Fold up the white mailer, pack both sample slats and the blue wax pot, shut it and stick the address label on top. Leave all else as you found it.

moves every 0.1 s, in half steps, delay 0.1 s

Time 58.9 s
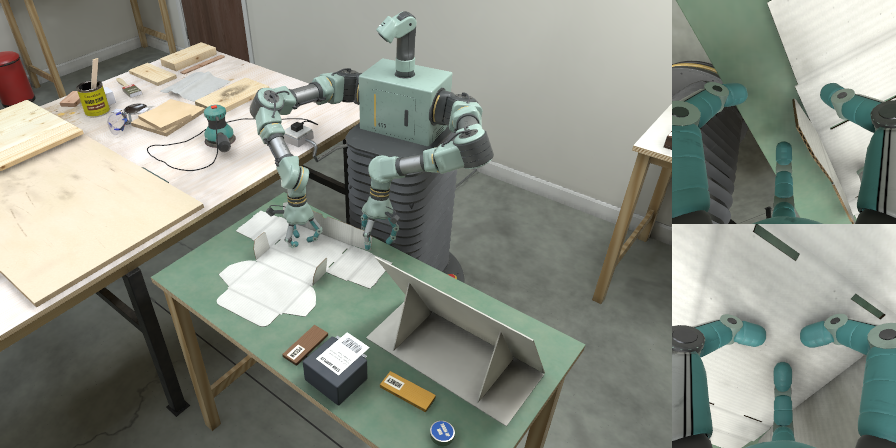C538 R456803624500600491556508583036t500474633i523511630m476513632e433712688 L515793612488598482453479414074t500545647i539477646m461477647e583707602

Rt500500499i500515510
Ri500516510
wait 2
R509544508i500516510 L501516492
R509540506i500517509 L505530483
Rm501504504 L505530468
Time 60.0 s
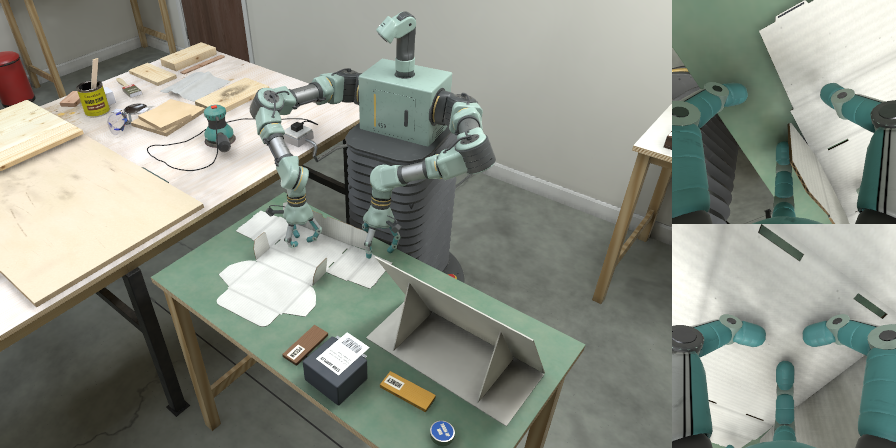C538 R456802624500600491556508583037t500474633i523513632m478514633e434711687 L516798606489598483453479414074t500545647i539477646m461477647e585711601

L463494453502500500500
Rm499503502 L450494459508500501500
L439494467514500500500m500502500
Ri502516509m499502502 L428492484518500499500
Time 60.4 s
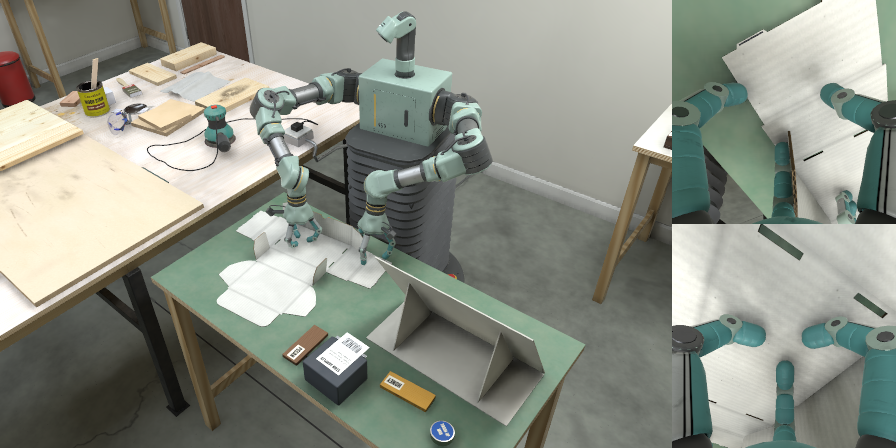C538 R456802624500600491556508583036t500474632i521513632m478514633e434711687 L511797598488598484453480414075t500545647i539477646m461475647e582712601

L423488501521500497500m499503500
Ri503516509 L425484526522500492500
Ri503516509 L433484545518500487500m496503500
Ri504516509m498502502 L449486558517500483500m496501499
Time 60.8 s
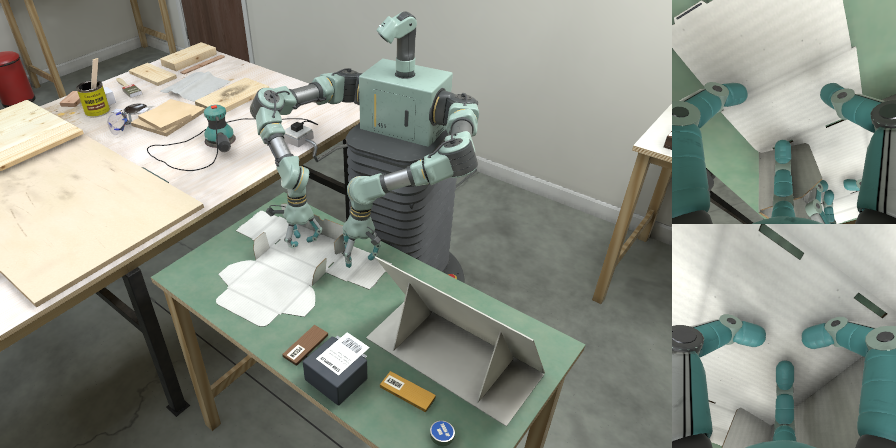C538 R456802624500600491556508583035t500474632i521513632m478514633e434711687 L499795597490599496452491413073t500545647i539477646m463478647e571714603

L467490561513500482500
Ri505516509 L482496556511500482500
Rm498501502 L492500545509500485500m498498500
Ri506516509 L499502530506500489500
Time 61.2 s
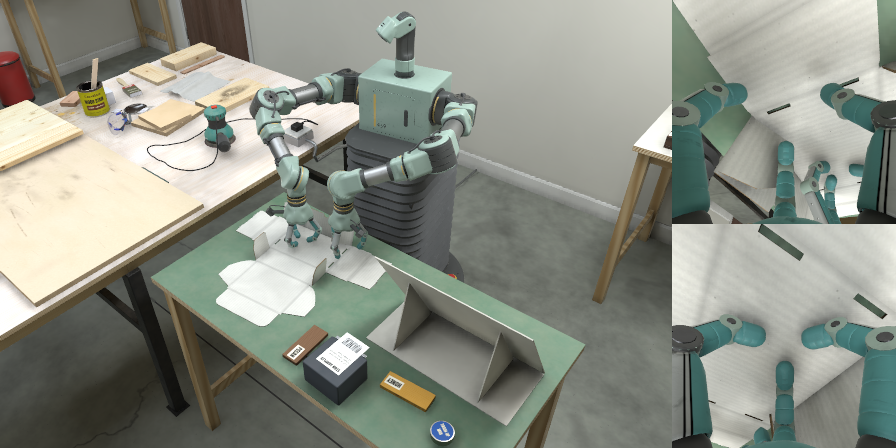C538 R456802624500600491556508583036t500474632i521513632m477514633e434711687 L492793607500600504451504413074t500545647i539477646m460480646e559713606

Ri507516509 Lm499498501
L502498502500500500500m500498501
Ri508516510m498501502 L504492490497500504500m500498501
L513480472492500511500m500498500
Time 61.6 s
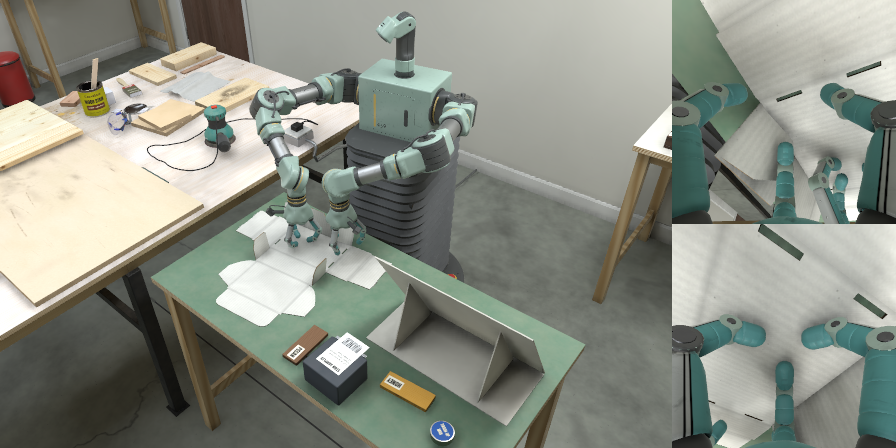C538 R456802624500600491556508583035t500474632i521513631m477514633e434711687 L492794611505600507452508413074t500545647i539477646m460479646e556713608

Ri508516510 L525466451489500516500m501498500
Ri509516510 L543448440487500518500
L559438441489500516500t500496496i496502497m504501497e590458483
L567432451492506511500t500491492i490506488m510506488e589454489
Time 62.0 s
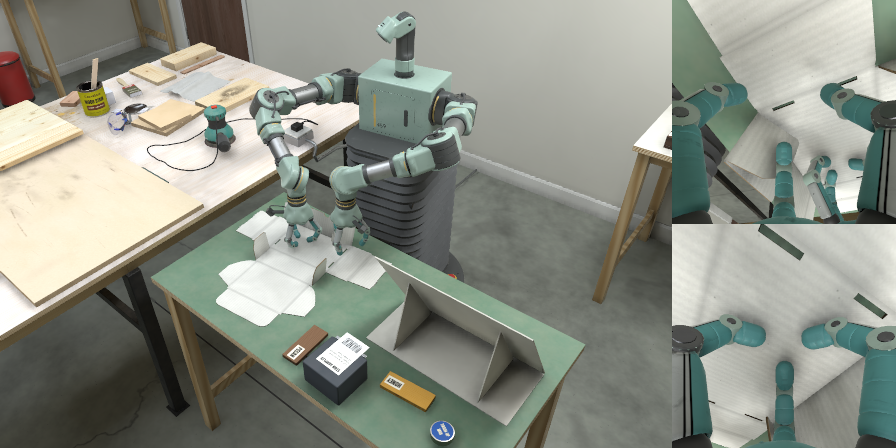C538 R456802624500600491556508583035t500474632i521513631m477514633e434711687 L494790606499600502451501413075t500545647i539477646m460477647e564710605

Ri510516510 L566438457495516507500t500488488i489506487m510506488e580460493
Rm497501502 L556462455499532504500t500488489i491506489m510506489e564480495
Ri510516510 L546490447502546502500t500491494m508505495
L538522442504556503500i497502499m503502498
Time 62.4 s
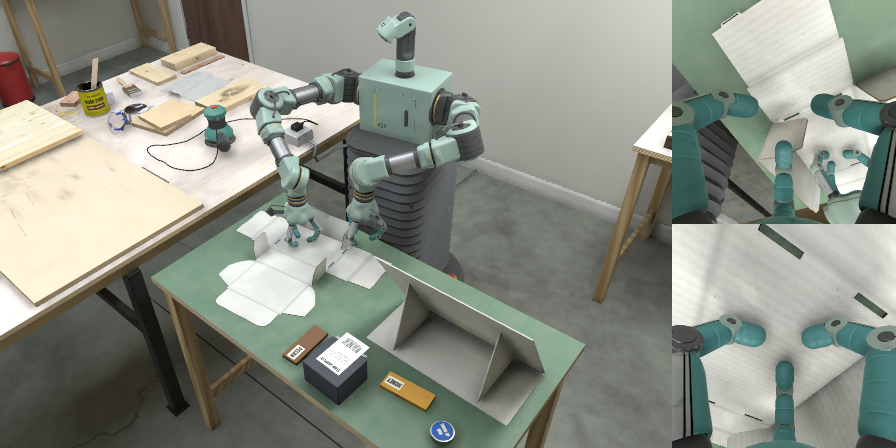C538 R456802624500600491556508583035t500474632i521513631m478514633e434711687 L504779597492600498447494415052t500534637i529483635m471483636e578703604

Rm496501502 L535542437504562503500t500498499i497502500m503502499
Ri511516510 L535570439504564503500t500500501i499500500
L534582441504560503500t500502502i491505496m509505496
Rm496500502 L525568460502542502500t500505502i499500500m501501500
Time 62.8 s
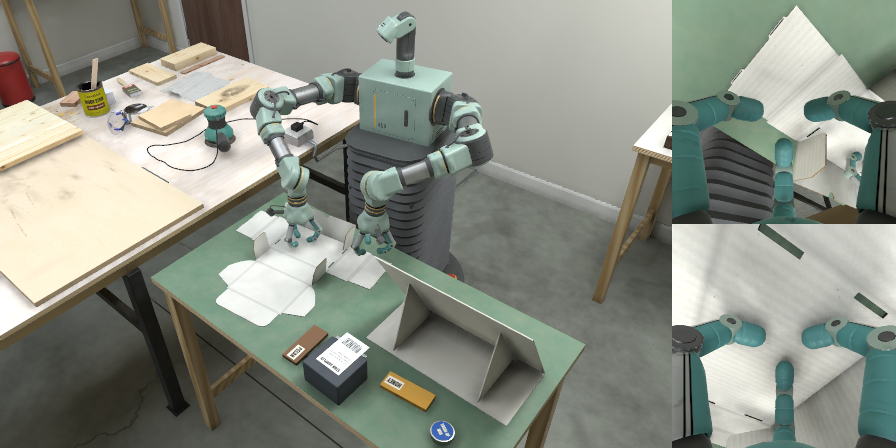C538 R456803624500600491556508583035t500474632i521513631m478514632e434711687 L512784586490599503420494440040t500528633i524486633m476486633e583708602

Lt500498498
L503510494t500497498
Rm495500503
hold
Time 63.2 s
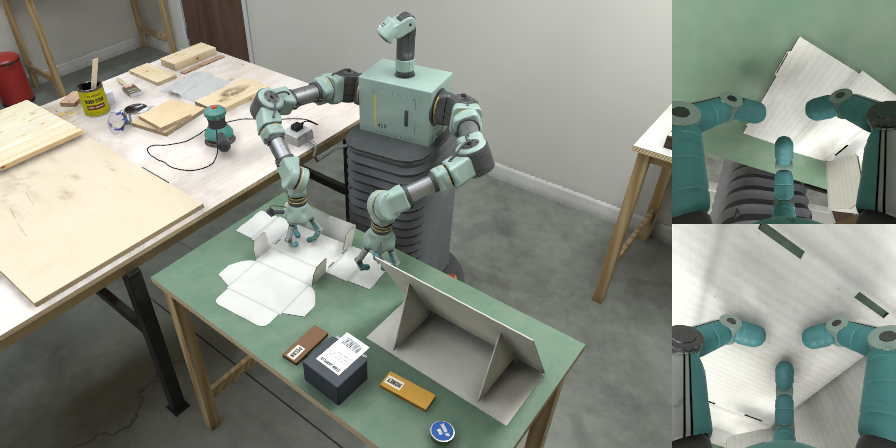C538 R456803624500600491556508583036t500474632i522513631m478513632e434711687 L515793581490599506411493456037t500528633i523487632m478487632e584714601

hold
Ri511515510m495501503
hold
Rm494501503 L500500502
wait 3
L498522500
Rm494501504 L498544500
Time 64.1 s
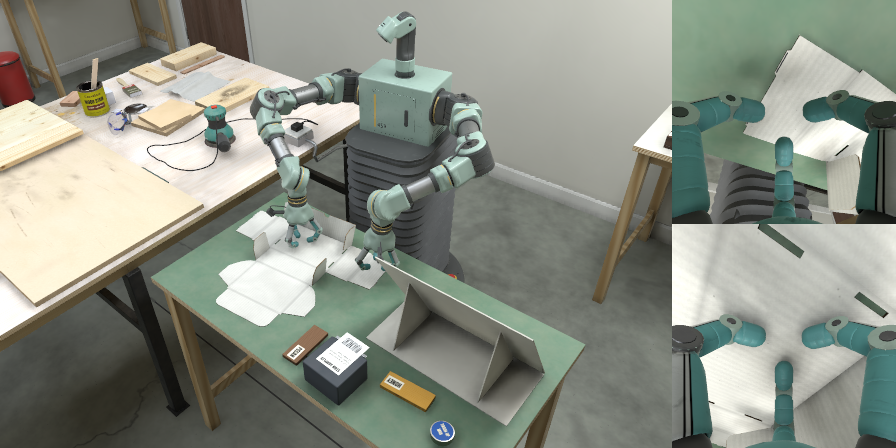C538 R456803624500600491556508583035t500474632i522513631m478513632e434711687 L515793581490599506411493456037t500527633i523487633m477487633e584714601

L498556500
Rm493502504 L498548500500502500500
L498530500
L498516502
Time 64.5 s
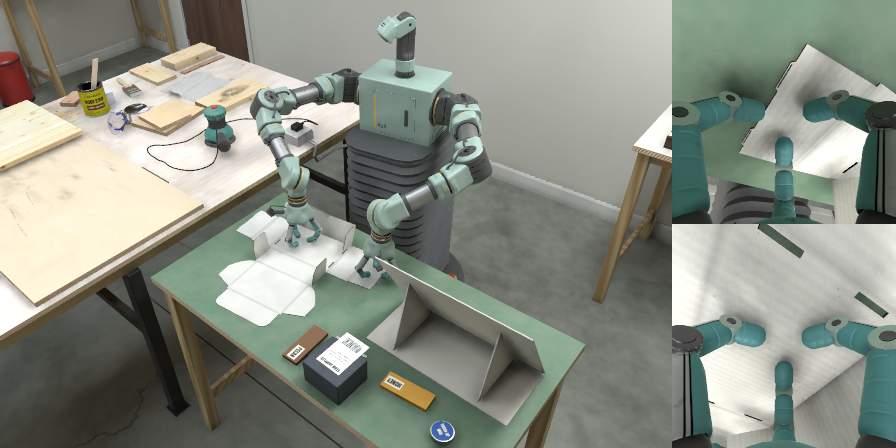C538 R456803624500600491556508583036t500474632i522513631m478513632e434711687 L515801581490599506411494456037t500527633i523487633m477487633e583719600

L493506503
L491502507
L486502510
L484502511
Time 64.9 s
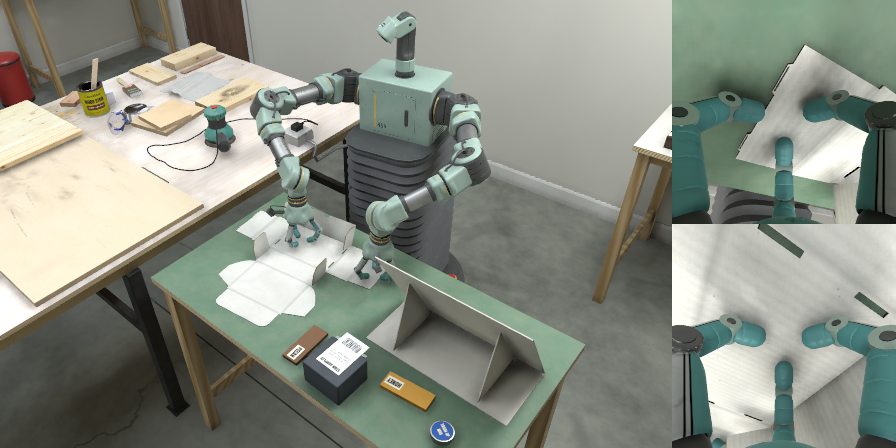C538 R456803624500600491556508583036t500474632i522513631m478513632e434711687 L514803582490599506410493456037t500527633i523486632m477487633e582720600

L486500510
L490498509502500500500i498502501
Rm492503505 L493494507i496503500
L493488505i495504500
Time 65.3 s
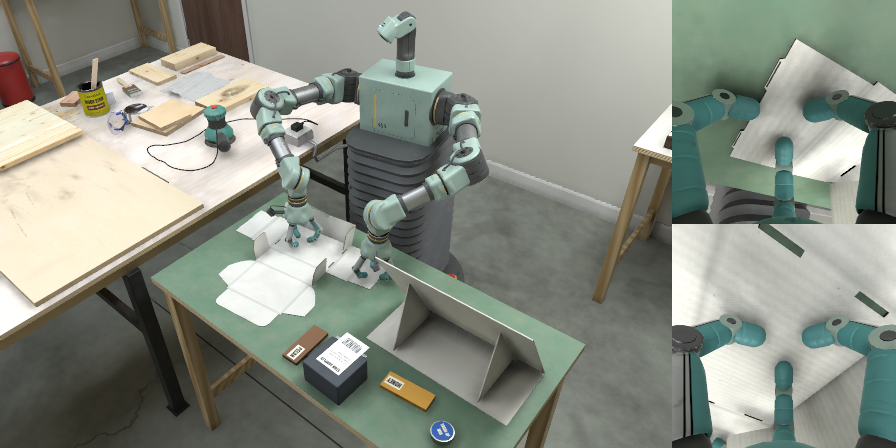C538 R457803624500600491556508583036t500474632i522513631m477513632e434712687 L512802583490599506410494456040t500527633i527484633m477487633e581720600

L493482505i493504499
L493476505
L493470507i491505497
L490466509i490506496
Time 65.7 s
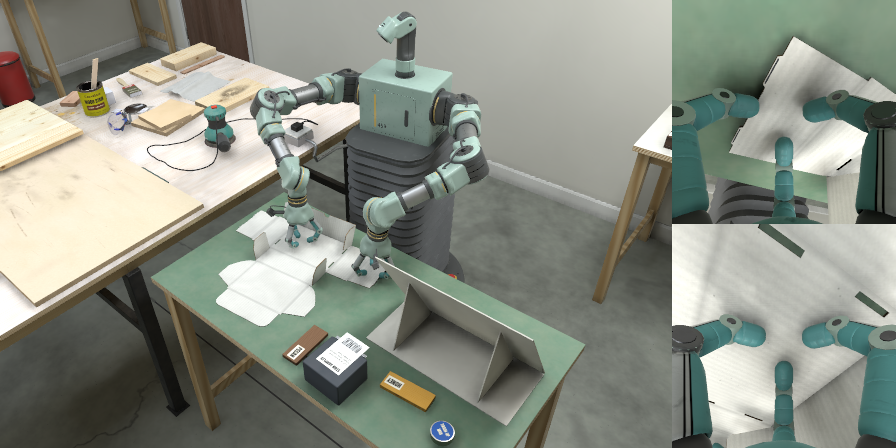C538 R457803624500600491556508583036t500474632i522513631m477513632e434711687 L512800583490599506410494456041t500527633i528484635m477487633e581718601

Ri510515511 L486462512i489506495
L480458513i488507494
Rm491503505 L475456518504500503500i487507494
L475458518505500505500i487507493
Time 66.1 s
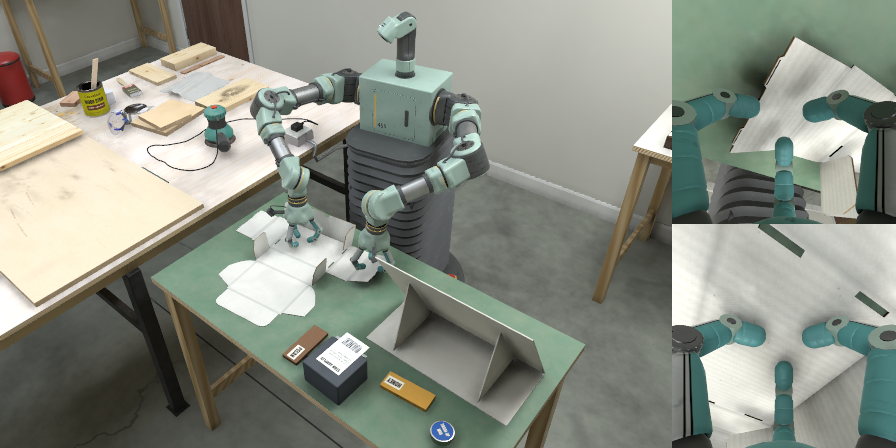C538 R457803624500600491556508583036t500474632i523513631m477513632e434711687 L511794584490599506410494456040t500527633i527484635m477487633e581715601

L490474509507500509500i487508493
L511494496506500511500i488507494
Rm491504505 L532522479508500512500
L544540471506500511500i499500501
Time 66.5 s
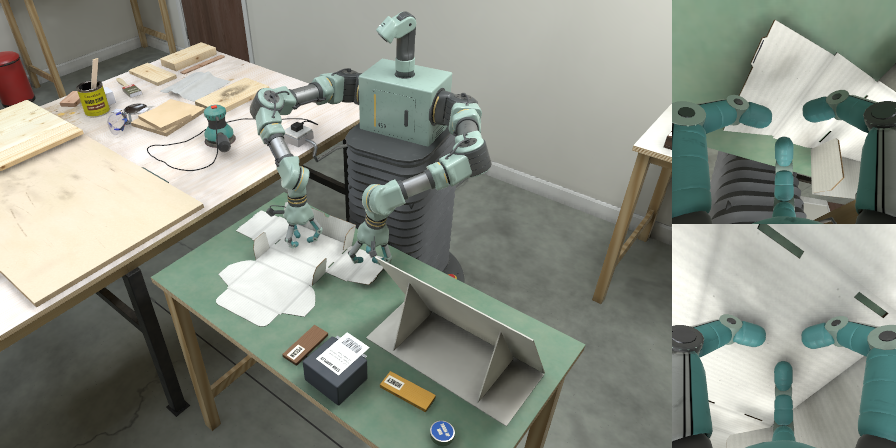C538 R456803624500600491556508583036t500474632i522513631m477513632e434712687 L510790584485598509411491456031t500527633i516491628m477487633e582713601

L537536476505500507500i506496504
Li508495505
L505504497
hold
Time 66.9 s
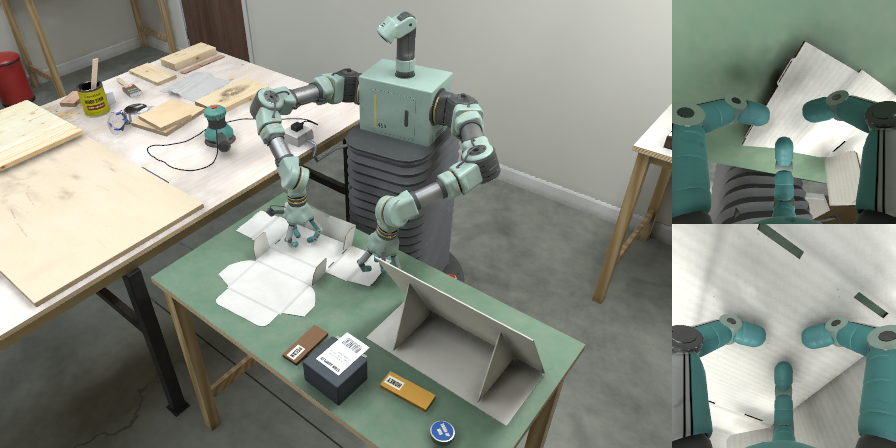C538 R456803624500600491556508583036t500474632i522513631m477513632e433711687 L515795581481598512411488455035t500526633i520488632m477487633e588718600

hold
L496520501
Rm492504505 L493540503498500498500
Rm492504506 L491544505
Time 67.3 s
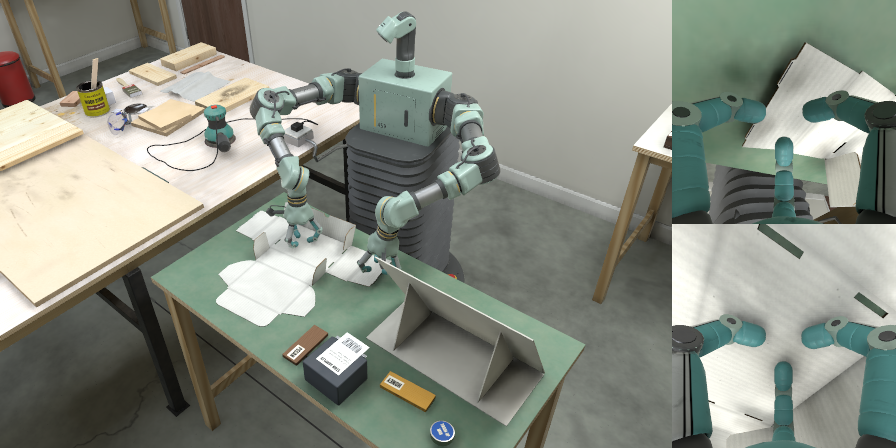C538 R456803624500600491556508583036t500474632i522513631m477513632e434711687 L515796581481598512411489455036t500526633i522487633m477487633e589719600

Ri511514511 L491530505
Rm492505506 L489512506
L486504510
L484496509500500498500
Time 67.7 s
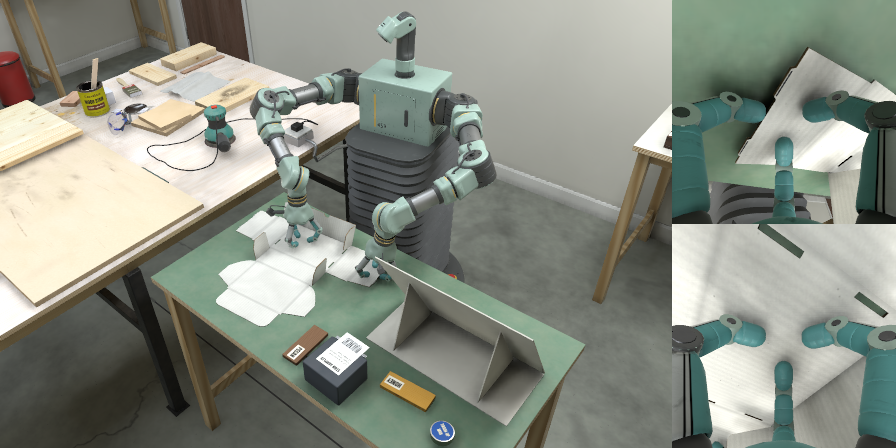C538 R456803624500600491556508583036t500474632i522513631m477513633e434711687 L514801582482598511411489455036t500526633i522487633m477487633e586722600

L484488509
Ri511514510 L486480508498500498500i498502499
L488474510496500497500i496503498
L486468512497502495500i495504498
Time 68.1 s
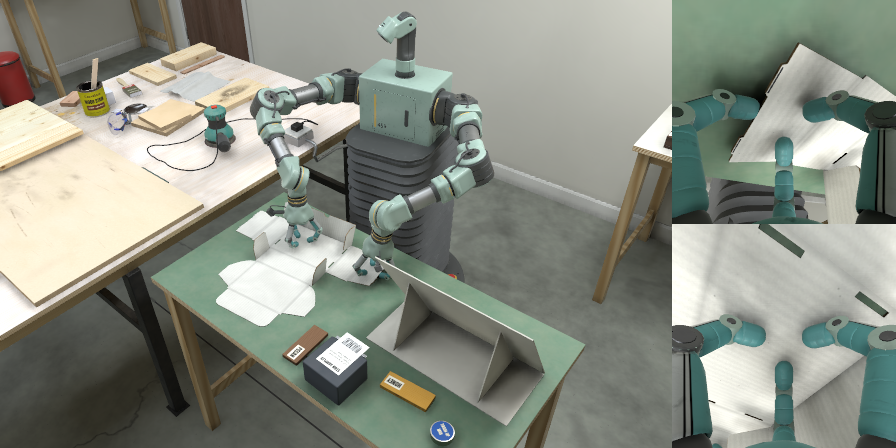C538 R456803624500600491556508583036t500474632i522513631m477513633e434711687 L512800583483598511411490455040t500527633i527484634m477487633e584721600

L484464511i493505497
L480460513
L482458513
L477458516
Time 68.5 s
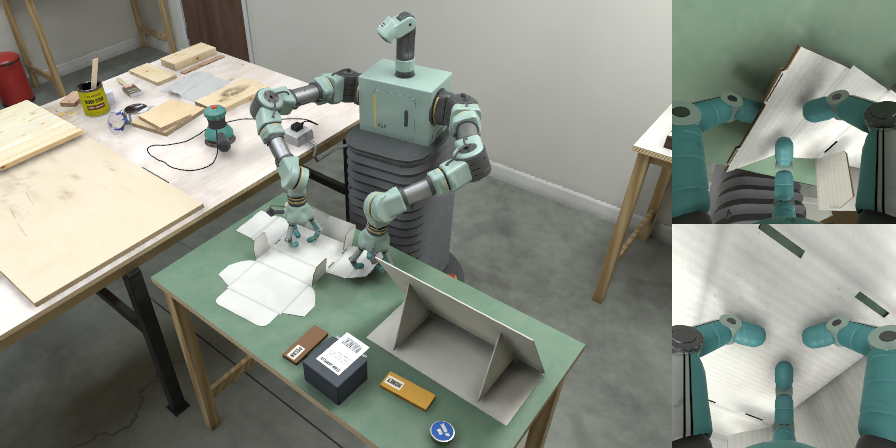C538 R456803624500600491556508583036t500474632i522513631m477513633e434711687 L509794584485598510411491456036t500527633i522488632m477487633e582717600

L472460520502500502500
L472466520503500505500
L475474516i499500500
Rm491505505 L491486507
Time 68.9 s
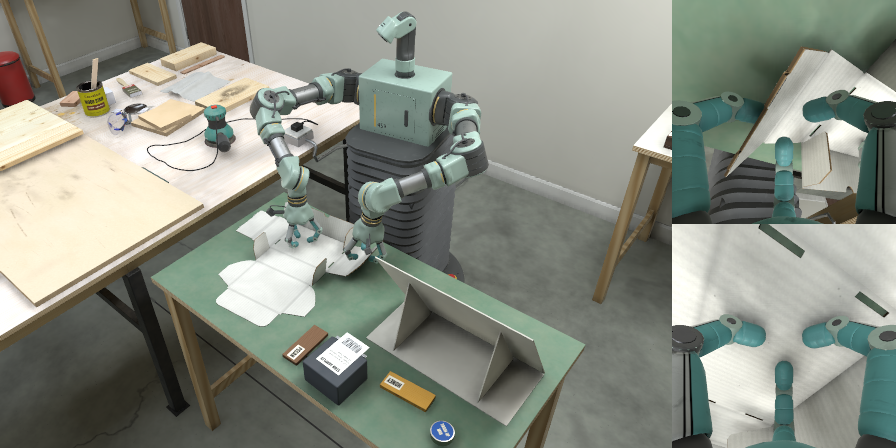C538 R456803624500600491556508583036t500474632i522513631m477513633e434711687 L505787587484598510411490456036t500527633i522488632m477487633e580713601

L507498495
L530510479502500502500i499500500
L548524468
Ri511513510 L557538463
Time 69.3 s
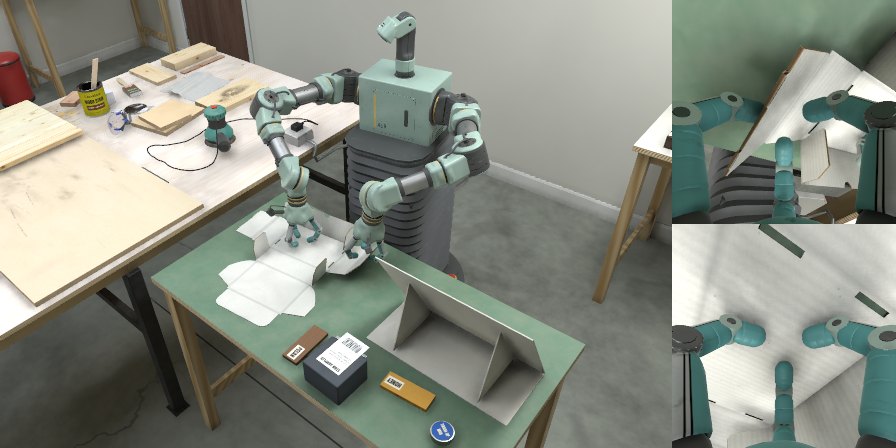C538 R456803624500600491556508583036t500474632i522513631m477513633e434711687 L507787586483598511411489456036t500526633i522487632m477487633e581713601

Rm491505505 L552548466502500502500
L534538477
Li501500500
Rm490505505 L503504496
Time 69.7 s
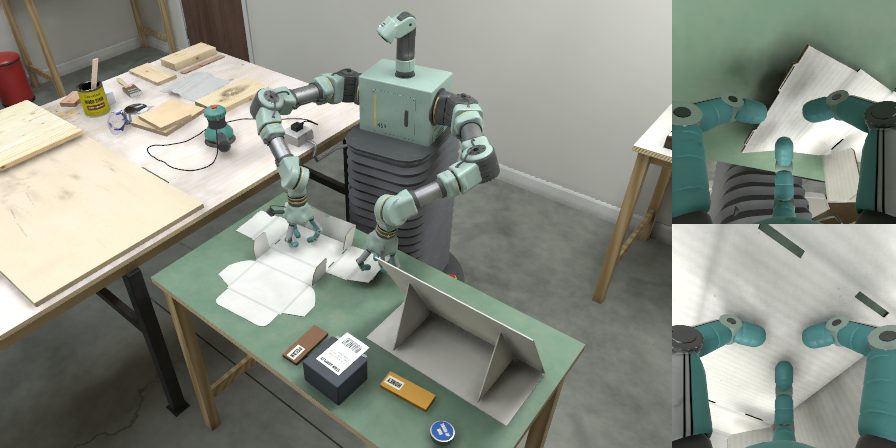C538 R456803624500600491556508583036t500474632i522513631m477513633e434711687 L515794581481598512411489456036t500526633i522487632m477487633e588718600

hold
hold
L500520500504500503500
L498536502505500507500
L496540501507500507500
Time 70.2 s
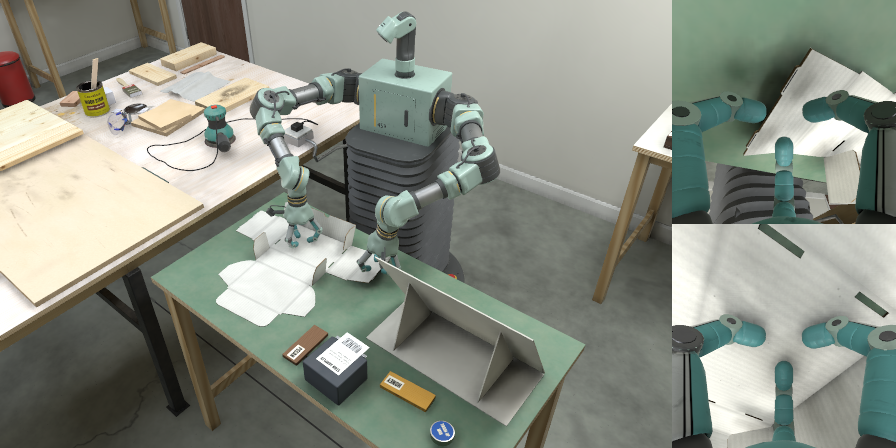C538 R456803624500600491556508583036t500474632i522513631m477513633e434711687 L515795581481597512411488456036t500526633i523487632m477487633e588719600

L493526503503500507500
L489510506
L482500513
L475490518e476492500
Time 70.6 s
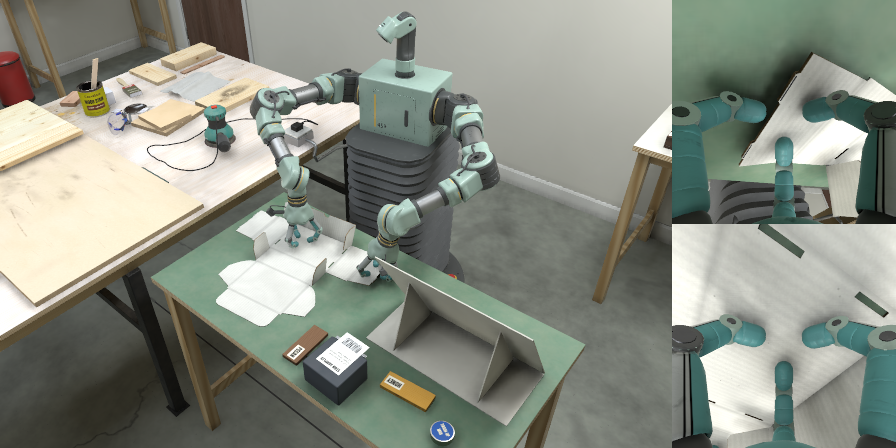C538 R456803624500600491556508583036t500474632i522513631m477513633e434711687 L514800581478596515411486456036t500526633i523487632m477487633e589724600

L470482521e473482502
L470468521e473476502
L470456519498500498500e475470504
L470442519497500495500e475464506
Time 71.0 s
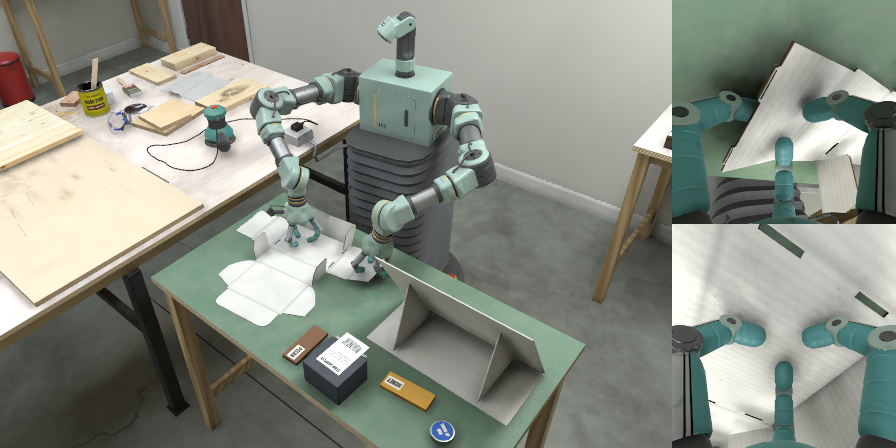C538 R456803624500600491556508583036t500474632i522513631m477513633e434711687 L510798584477596515411486456037t500526633i523487633m477487633e586721600

L466434523497500493500
L456426529495500493500
L447422536497500493500i499500500
Ri511512510 L436420544498500498500
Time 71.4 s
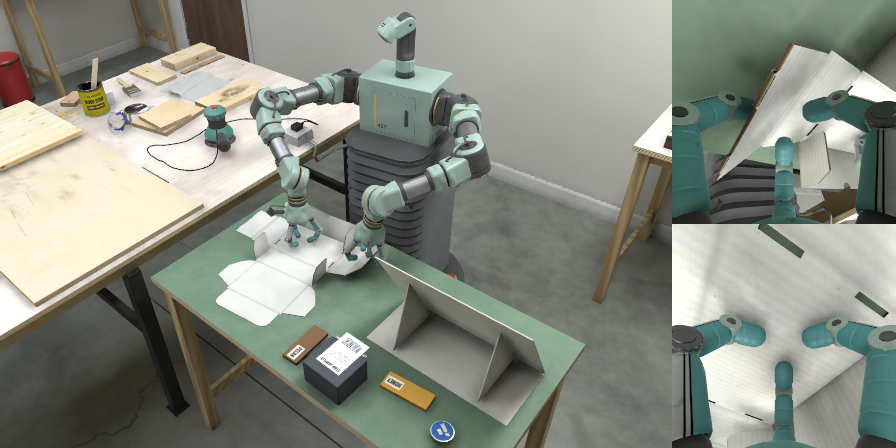C538 R456803624500600491556508583036t500474632i522513631m477513633e434712687 L504788588480597513411488456037t500526633i524487633m477487633e581714601

L429424549503500505500
L420434553508500512500
L415446557513500518500i498501499
L418460555518500525500
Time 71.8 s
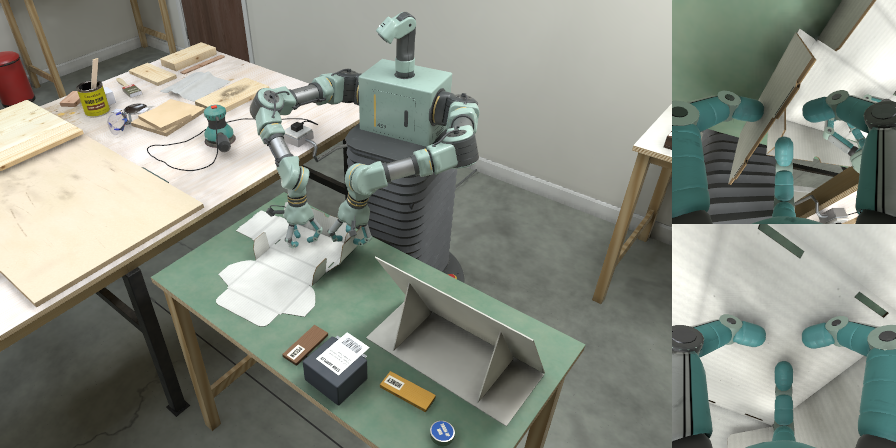C538 R456803624500600491556508583036t500474632i522513631m477513633e434712687 L493775596479597514411487456038t500526633i524486633m477487633e573707604

L429472549519500530500
L452484534516500523500i498501499
L475494518510500514500i498501499
L505502497500500500500
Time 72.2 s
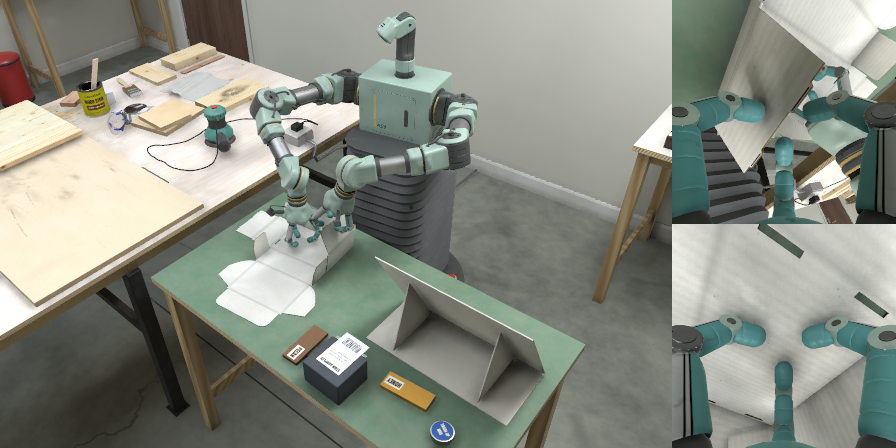C538 R456803624500600491556508583036t500474632i522513631m477513633e434712687 L480769605465591523414479454037t500527633i523486633m477487633e569710604

Ri512512510m491506505 L530508479494500489500
L560518459486500477500
L580528445479500470500
L590536438479500468500i500500501
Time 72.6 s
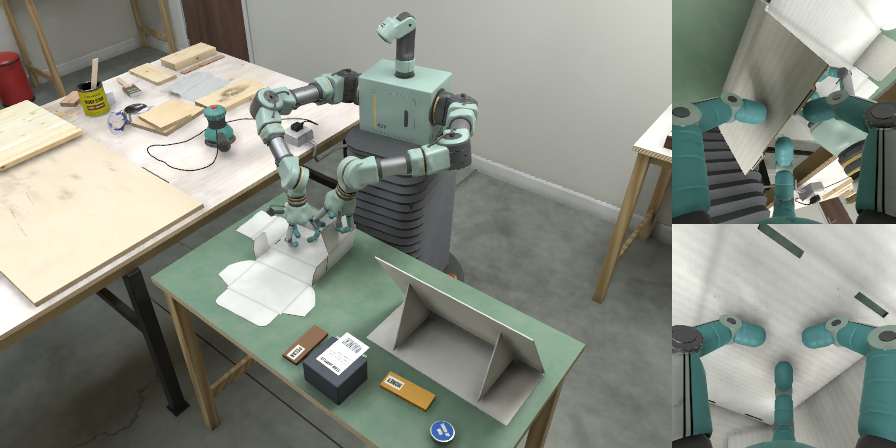C538 R456803624500600491556508583036t500474632i522513631m477513633e434712687 L483770602469593521413481455036t500527633i522487632m477487633e570709604

L589538440480500472500
L567508455486500477500
L541470473491500484500i501500500
L512424492494500489500
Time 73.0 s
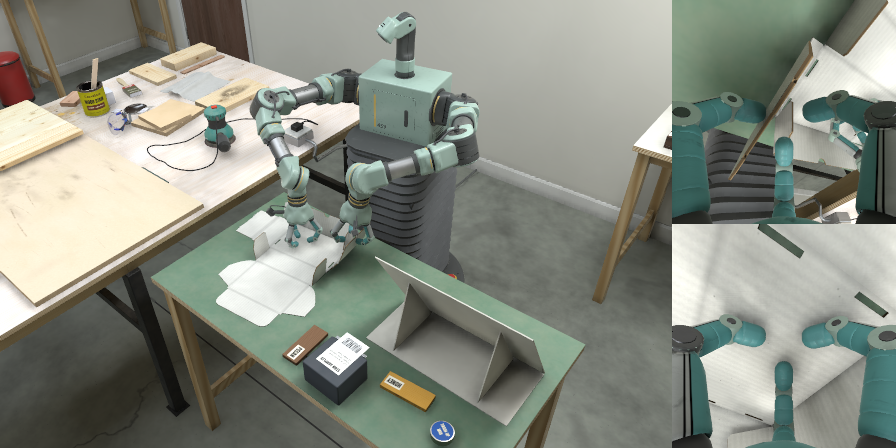C538 R456803624500600491556508583036t500474632i522513631m477513633e434712687 L498776592484598510411490456036t500526633i522487633m477487633e575706603

L495404503495500491500
L488422508
L493456507498500498500
L498488502
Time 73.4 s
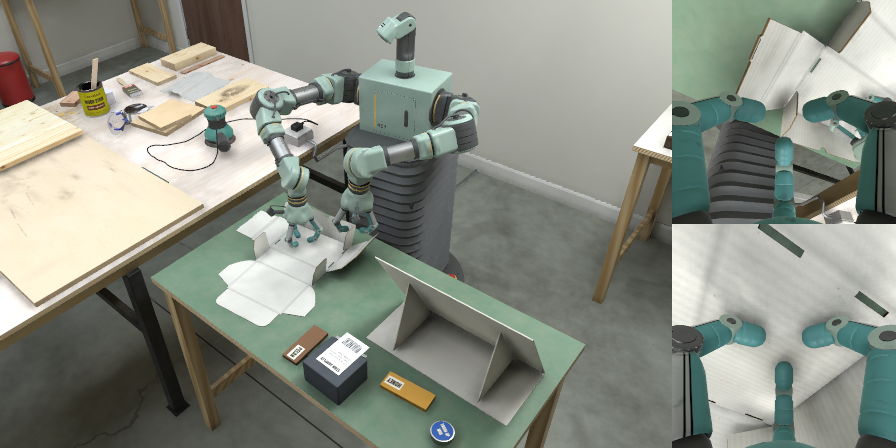C538 R457803624500600491556508583036t500474632i522513631m477513633e434712687 L500764591489599507410493456037t500526633i523487633m477487633e573697606

hold
Rm492505505
hold
hold
